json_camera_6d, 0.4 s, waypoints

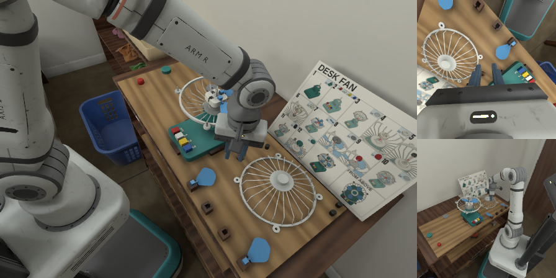R 67 41 590, -5 63 77, -98 -18 8, 24. Base. Camera 674, 3 -63 -78
{"arm": {"position": [0.067, 0.041, 0.590], "rotation": [-0.184, 0.756, -0.628, -0.981, -0.176, 0.076], "gripper": 0.024}, "base": [0.000, 0.000, 0.000]}

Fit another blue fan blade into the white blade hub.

{"arm": {"position": [0.082, 0.176, 0.558], "rotation": [-0.607, 0.582, -0.541, -0.792, -0.498, 0.353], "gripper": 0.024}, "base": [0.000, 0.000, 0.000]}
